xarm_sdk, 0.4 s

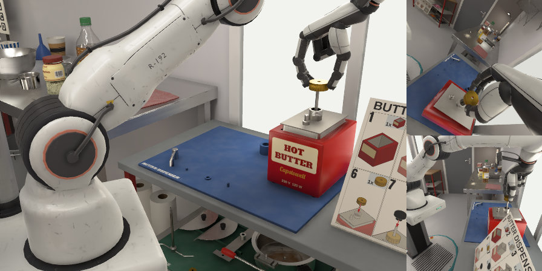R 680 219 280, 1 1 -100, -50 86 0, 39, tips 22 35 176, 34 95 178, 9 96 178, -15 61 79, -31 60 72. Base. Camera 69 -598 552, 32 86 -39, 94 -35 -3
arm.set_servo_cartesian([680.0, 218.9, 279.7, -179.9, 0.9, -149.9])
arm.set_gripper_position(246)
arm.move_thumb(22.0, 34.8, 176.3)
arm.move_index(34.1, 95.5, 178.0)
arm.move_middle(8.9, 95.6, 177.7)
arm.move_ring(-14.6, 60.7, 79.1)
arm.move_little(-31.2, 59.6, 71.9)
base.move(0.0, 0.0, 0.0)

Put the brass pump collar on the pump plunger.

arm.set_servo_cartesian([680.0, 220.0, 264.9, -179.9, 0.9, -149.9])
arm.set_gripper_position(154)
arm.move_thumb(23.1, 50.9, 173.2)
arm.move_index(32.5, 84.9, 175.2)
arm.move_middle(8.7, 88.2, 175.4)
arm.move_ring(-14.2, 60.4, 79.5)
arm.move_little(-30.5, 59.5, 71.9)
base.move(0.1, -0.1, 0.0)
